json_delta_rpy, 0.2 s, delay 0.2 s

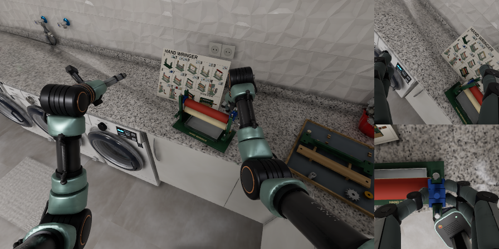R 681 -208 203, 25 -15 -95, -52 -85 0, 19, tips 0 -18 144, 12 18 147, -12 18 146. L 633 288 384, 87 7 -49, 29 -87 40, 126, tips 0 75 145, 12 -74 147, -12 -74 147. Base. Head 0 49. Camera 133 0 757, 66 0 -75, 0 -100 0

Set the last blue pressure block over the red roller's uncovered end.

{"right": {"position": {"x": 0.4, "y": 0.1, "z": -2.2}, "grip": 0.04}}
